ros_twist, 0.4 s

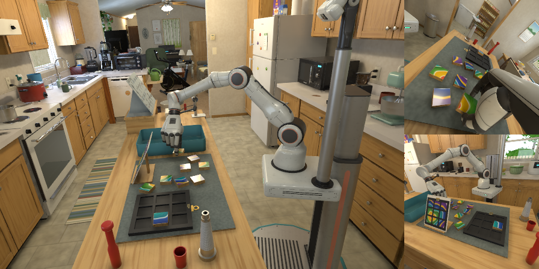R 649 -57 81, -1 0 -100, -5 100 0, 30, tips 22 30 176, 21 102 178, 9 61 97, -14 57 87, -30 57 78. Base. Camera 264 1161 694, 18 -91 -38, -98 -18 -5

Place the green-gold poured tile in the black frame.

twist: {linear: {x: -0.014, y: 0.160, z: 0.067}, angular: {x: -0.02, y: -0.03, z: -1.24}}
gripper: {position: 0.016}
thumb: {thumb_x: 0.000, thumb_y: 0.000, thumb_z: 0.000}
index: {index_x: 0.000, index_y: 0.000, index_z: 0.000}
middle: {middle_x: 0.000, middle_y: 0.003, middle_z: -0.015}
ring: {ring_x: -0.002, ring_y: 0.004, ring_z: -0.013}
little: {little_x: -0.003, little_y: 0.004, little_z: -0.011}
cmd_vel: {linear: {x: 0.000, y: 0.000}, angular: {z: 0.000}}
